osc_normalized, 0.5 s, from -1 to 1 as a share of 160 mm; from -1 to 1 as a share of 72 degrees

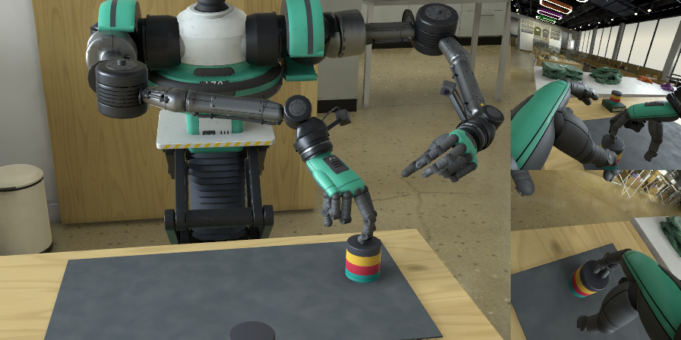R 516 220 77, 2 3 -100, 81 59 3, 71, tips 15 4 124, 24 90 126, 6 91 125, -10 41 66, -22 39 59. L 492 348 173, 23 -85 -47, -90 0 -43, 85, tips 15 3 124, 24 -97 126, 6 -97 126, -10 -40 66, -21 -39 60. Camera 1527 -17 590, -93 7 -36, 8 100 -1

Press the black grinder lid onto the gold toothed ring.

[0.167, 0.119, 0.070, 0.000, -0.003, -0.001, -0.45, 0.000, 0.000, 0.000, 0.004, -0.002, 0.000, 0.000, 0.000, 0.000, 0.000, 0.000, 0.000, 0.000, 0.000, 0.000, 0.000, 0.001, 0.000, 0.000, 0.000, 0.000, -0.77, 0.000, 0.000, 0.000, 0.000, 0.000, 0.000, 0.000, 0.000, 0.000, 0.000, 0.000, 0.000, 0.000, 0.000, 0.000]
